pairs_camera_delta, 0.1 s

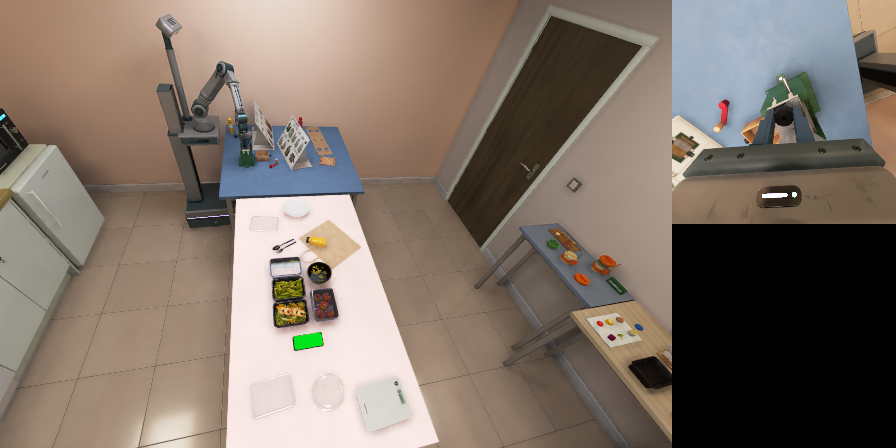R -708 -611 2183, -13 68 72, -98 -20 2, 25. Base. Camera 1430, 13 -68 -72

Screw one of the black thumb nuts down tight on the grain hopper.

position x=-1 y=-1 z=-2 rotation rx=-3.2 ry=+19.6 rz=+20.5 grip=-6 | base forward=+0 left=+0 turn_left=+0.0
